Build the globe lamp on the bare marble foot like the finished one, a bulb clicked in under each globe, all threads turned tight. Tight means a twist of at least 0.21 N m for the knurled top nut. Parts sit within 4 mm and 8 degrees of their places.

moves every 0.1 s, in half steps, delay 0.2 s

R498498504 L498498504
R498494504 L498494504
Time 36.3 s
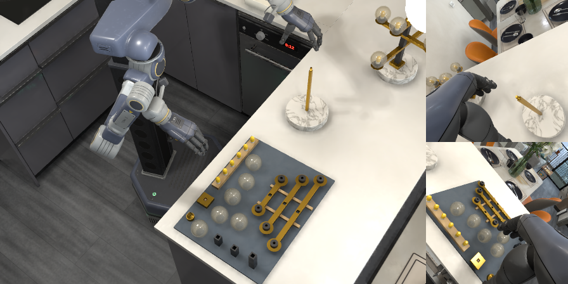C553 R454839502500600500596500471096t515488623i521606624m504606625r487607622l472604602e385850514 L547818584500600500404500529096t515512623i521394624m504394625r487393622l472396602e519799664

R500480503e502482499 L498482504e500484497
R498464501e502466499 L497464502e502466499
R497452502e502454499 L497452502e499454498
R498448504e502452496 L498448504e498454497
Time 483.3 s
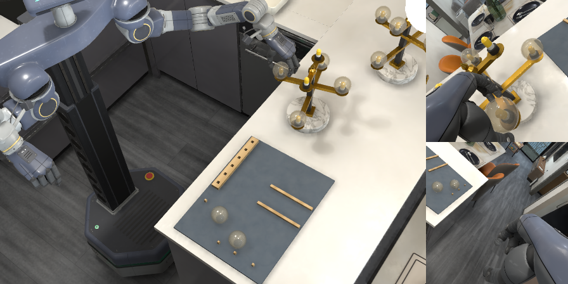C553 R366800447500600500585500448024t515520625i515574626m506544575r490540566l479540559e291805465 L533846583499600500415500553061t515494624i524417625m507417626r490457556l478458551e462835642

hold
Lr499500503l500500503
Lr500500502l501500502
L498494501r500500502
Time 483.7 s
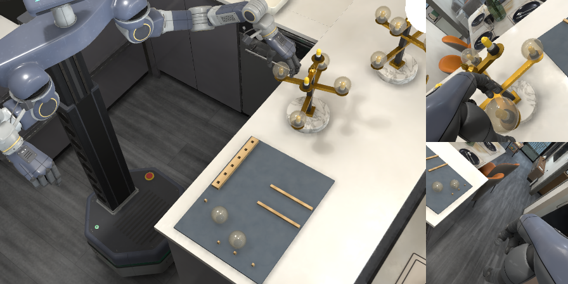C553 R366800447500600500585500448024t515520625i515574626m506544575r490540566l479540559e291805465 L533846583499600500415500553075t515499624i524409625m507408625r490460563l478461557e462835642

L498468501
L496440498l500500501
L488434481500504500500
L478450459500508500500e524466489
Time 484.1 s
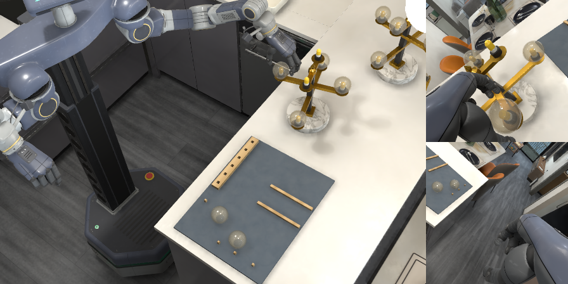C553 R366800447500600500585500448024t515520625i515574626m506544575r490540566l479540559e291805465 L533840583500600500415500553075t515499624i524409625m507408625r490459565l479461559e464831642

L467484434500514500500
L458518419502518499500
L453534410500518500500
L455534409500518500500e512520466
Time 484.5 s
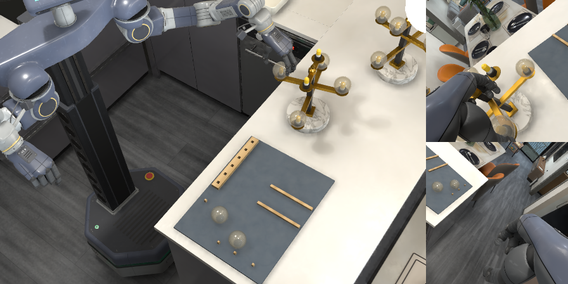C553 R366800447500600500585500448024t515520625i515574626m506544575r490540566l479540559e290805465 L528835572500600500420500560075t515499624i524409625m507408625r490459566l478461559e468827639

L455534409500520500500e512516466
L455536411499520498500e511516461
L455536411497518500500e511516459
L455534411498520501500
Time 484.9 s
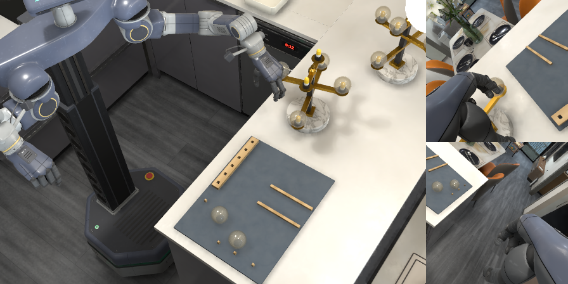C553 R366800447500600500585500448024t515520625i515574626m506544575r490540566l479540559e290805465 L518842552500600501429500571075t515499624i524409625m507408625r490459566l478461559e470831631

L455534411500520500500
L453534410500518500500
L453534410500518500500
L455534411499520498500e510504444
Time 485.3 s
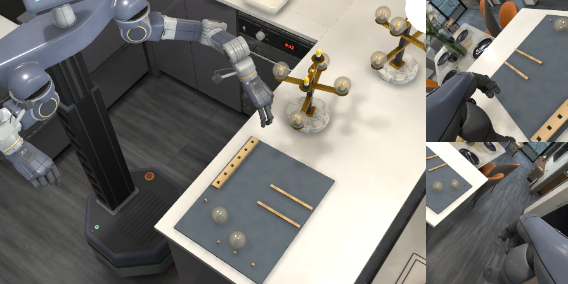C553 R366800447500600500585500448024t515520625i515574626m506544575r490540566l479540559e290805465 L508850532500600500440500580075t515499624i524409625m507408625r490459566l478461559e473835621

L457534412499520498500e509502443
L455534411498518501500e506502440
L455534411498518501500
L456534410499518498500
